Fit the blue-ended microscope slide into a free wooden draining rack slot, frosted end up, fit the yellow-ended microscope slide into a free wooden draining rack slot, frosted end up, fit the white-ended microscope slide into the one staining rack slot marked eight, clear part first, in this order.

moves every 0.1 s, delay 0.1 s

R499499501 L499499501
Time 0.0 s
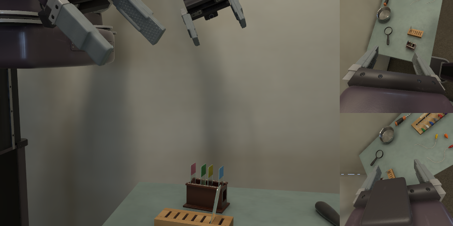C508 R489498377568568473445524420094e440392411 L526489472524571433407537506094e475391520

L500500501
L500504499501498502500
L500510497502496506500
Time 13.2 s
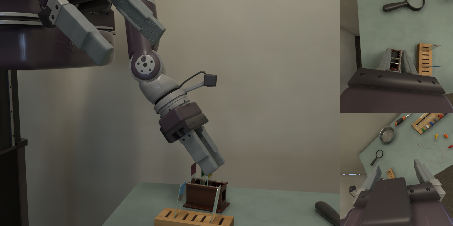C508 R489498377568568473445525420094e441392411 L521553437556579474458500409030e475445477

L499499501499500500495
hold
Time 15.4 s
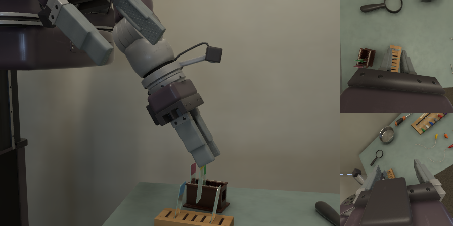C508 R489498377568568473445524420094e441392411 L515543408548586484466501406025e472440459

L499506502
hold
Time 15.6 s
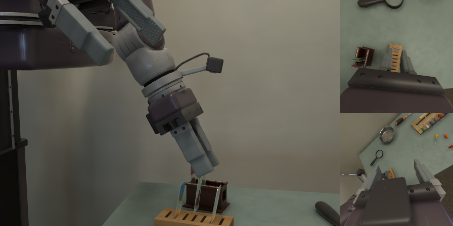C508 R489498377568568473445524420094e441392411 L515546408547587484467500406025e472442458

hold
L499499501
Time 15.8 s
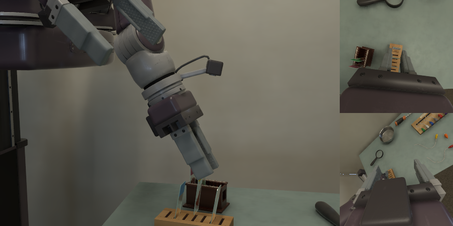C508 R489498377568568473445524420094e441392411 L515547408547587484467500406025e473443458

hold
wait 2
L500502501502500502500
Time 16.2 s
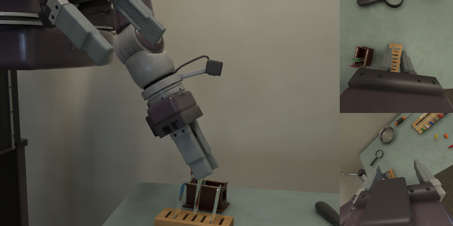C508 R489498377568568473445525420094e441392411 L515547408547587484467500406025e472442458

L499505500503501503500
L499505500
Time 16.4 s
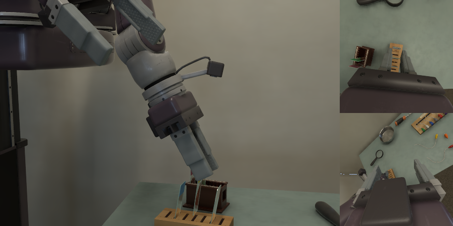C508 R489498377568568473445524420094e441392411 L515547408546588485466502406025e473443458

L499504501
L499504501
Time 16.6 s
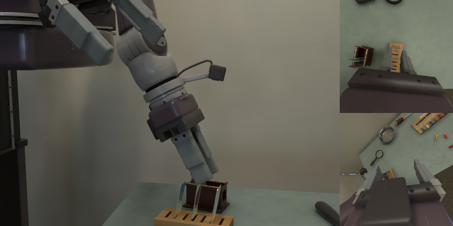C508 R489498377568568473445525420094e441392411 L515549408545588486466502406025e473444457

L498505501
L498505502
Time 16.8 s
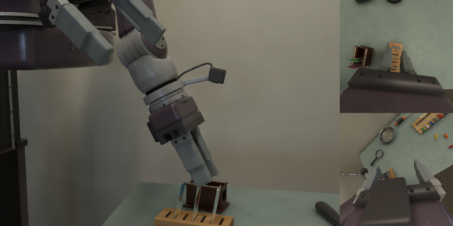C508 R489498377568568473445524420094e441392411 L515550408545588486466502406025e473445457

L498506502500500501500
L498507502
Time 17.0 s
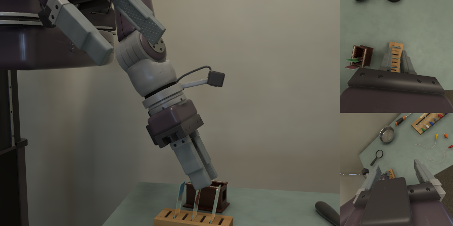C508 R489498377568568473445525420094e441392411 L514551408545588485466502406025e473446457

L499507502
L499504501
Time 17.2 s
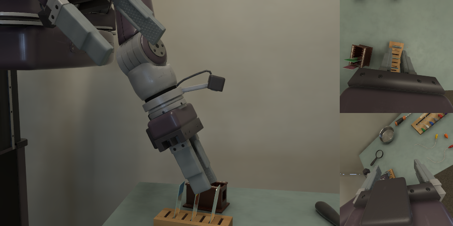C508 R489498377568568473445525420094e441392411 L514553408544589486466502406025e473447456

L499502501
hold
